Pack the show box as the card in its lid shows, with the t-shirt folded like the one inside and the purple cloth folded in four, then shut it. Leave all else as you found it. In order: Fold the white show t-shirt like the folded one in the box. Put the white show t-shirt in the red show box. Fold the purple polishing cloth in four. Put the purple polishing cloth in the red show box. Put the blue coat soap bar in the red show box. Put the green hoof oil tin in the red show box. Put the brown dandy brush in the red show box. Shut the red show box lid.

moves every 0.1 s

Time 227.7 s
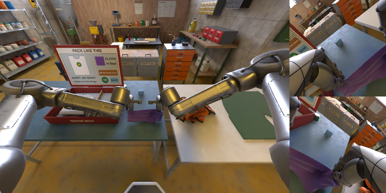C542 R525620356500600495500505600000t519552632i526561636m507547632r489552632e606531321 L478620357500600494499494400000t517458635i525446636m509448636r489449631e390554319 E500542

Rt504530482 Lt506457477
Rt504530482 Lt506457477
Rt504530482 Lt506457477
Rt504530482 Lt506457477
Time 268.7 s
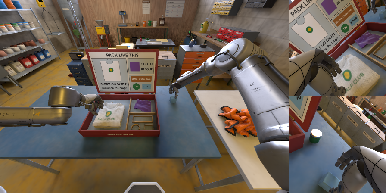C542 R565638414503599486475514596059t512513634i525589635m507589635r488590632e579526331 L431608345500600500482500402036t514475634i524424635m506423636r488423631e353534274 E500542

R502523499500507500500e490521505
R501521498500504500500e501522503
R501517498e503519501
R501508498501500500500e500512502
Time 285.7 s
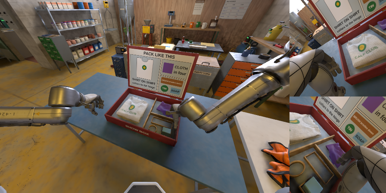C542 R546620338499600492506508600089t510499634i525603637m507606636r489543571e615513311 L431608346500600500482500402036t514475634i524424635m506423636r488423631e354534274 E500542

R535498511502487501500t502509500i501497498m500490500e553518460
R535498512502486502500t500502500i500496499m500495500e547517457
R534498513502486502500t500503500i500493500m500495500e538512459
R533498514503486501500t500503500i500497500e531509463
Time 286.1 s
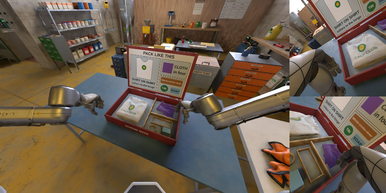C542 R560620343498600494486506599075t511506634i525597636m507596636r489543571e634519294 L431608346500600500482500402036t514475634i524424635m506423636r488423631e353534274 E500542

R533498515503486501500t500502500i500497500m500497500e523506468
R532499516502487502500t500502500i500500499m500498500e515500475
R531499517502487502500t500513499i500493500m500492499r500500498e508494483
R530498517502487501500t500501500i500499500m500500499r500500501
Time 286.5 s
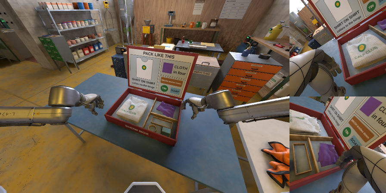C542 R571620350498600496469503595069t512509634i526594635m507593636r489543571e641519283 L431608346500600500482500402036t514475634i524424635m506423636r488423631e353534274 E500542

R530499517502487501500m500502500r500500501
R529500518501487501500t499494500r500500501
R529500519500487501500
R530501520500488501500
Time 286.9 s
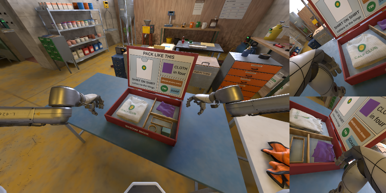C542 R585620358496600497448500586068t512509634i526593636m507593635r489543572e640515282 L431608346500600500482500402036t514475634i524424635m506423636r488423631e353534274 E500542

R530501523500489501500e486492519
R531503523500489501500e490504519
R531506521499488501500e493512518
R531507521499488501500e496520517
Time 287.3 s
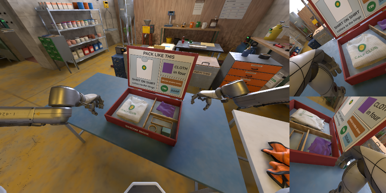C542 R599622368495600496435500576068t512509634i526593636m507593635r489543572e636515288 L431608346500600500482500402036t514475634i524424635m506423636r488423631e353534274 E500542

R528506522499489501500e496525518
R526507523499489500500e495530520
R522508524499488501500e492534522
R519508525499488501500e490539523
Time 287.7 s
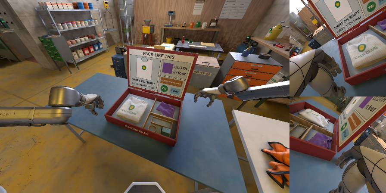C542 R609625378495600494423500563068t512509634i526593636m507593635r489543572e634527296 L431608346500600500482500402036t514475634i524424635m506423636r488423631e353534274 E500542

R513508525500490500500e487538524
R507509526500492500500e482537525
R498509528501493500500e478539527
R490511530501494500500e472544528
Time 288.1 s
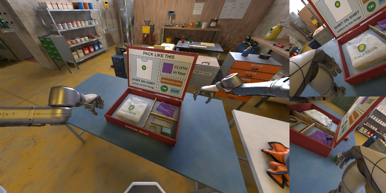C542 R613629389495600492415500552068t512509634i526593636m507593635r489543571e627542306 L431608346500600500482500402036t514475634i524424635m506423636r488423631e353534274 E500542

R486511527500495499500
R486509521500496499500
R489505513
R495501505
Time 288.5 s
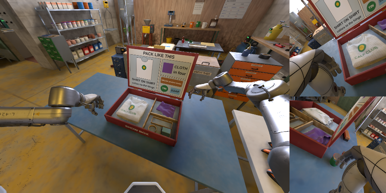C542 R608634398496600492412500547068t512509634i526593636m507593635r489543572e617555314 L431608345500600500482500402036t514475634i524424635m506423636r488423631e353534273 E500542

R499498500501500500500
R500498498
hold
R497499500
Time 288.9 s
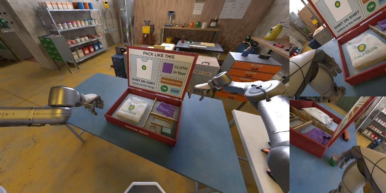C542 R608634399496600492412500547068t512509634i526593636m507593635r489543572e616555315 L431608346500600500482500402036t514475634i524424635m506423636r488423631e353534274 E500542

R492499501
R487499503
R484499505501501500500
R482501506
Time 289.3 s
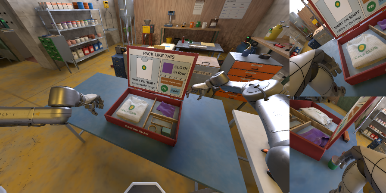C542 R603634401496600493412500547068t512509634i526593636m507593635r489543572e615555316 L431608346500600500482500402036t514475634i524424635m506423636r488423631e353534274 E500542

R481502506
R480502506501501499500
R481502506
R481501505
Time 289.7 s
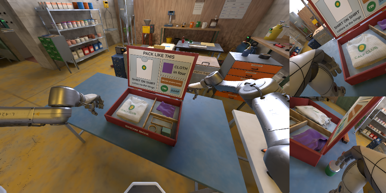C542 R595635404497600494413500548068t512509634i526593636m507593635r489543572e612555318 L431608346500600500482500402036t514475634i524424635m506423636r488423631e353534274 E500542

R480502505501501500500
R479503505502501499500
R481504505502501499500
R484507504
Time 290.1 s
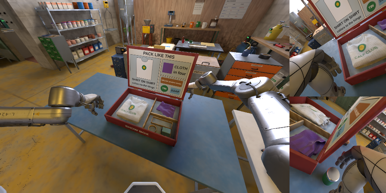C542 R587637407497600495413500549068t512509634i526593636m507593635r489543572e609555320 L431608346500600500482500402036t514475634i524424635m506423636r488423631e353534274 E500542

R489511502501501500500
R494516500
R497518499
R498517499
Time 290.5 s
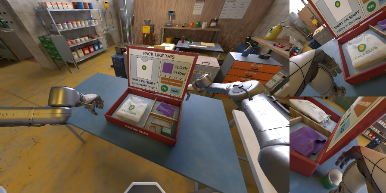C542 R584643408497600496413500550068t512509634i526593636m507593635r489543572e606560321 L431608346500600500482500402036t514475634i524424635m506423636r488423631e353534274 E500542

R500514498
R500508498
hold
hold
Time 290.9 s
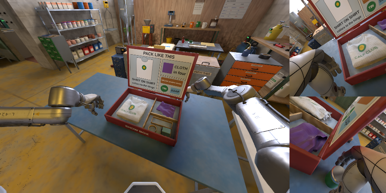C542 R584648408497600496414500550068t512509634i526593636m507593635r489543572e604565321 L431608345500600500482500402036t514475634i524424635m506423636r488423631e353534274 E500542

hold
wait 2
R499498497
hold
hold
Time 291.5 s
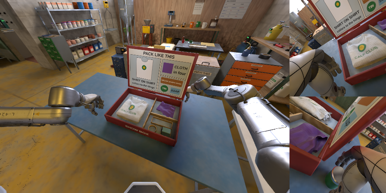C542 R584647408497600496413500550068t512509634i526593636m507593635r489543572e604564321 L431608346500600500482500402036t514475634i524424635m506423636r488423631e353534274 E500542

hold
Rt500502500i500499500m500498500
Rt501505500i500496500m500495500
Rm500495500
Rt501504500i500496500m500495500
Rt501504500i500495500m500495500
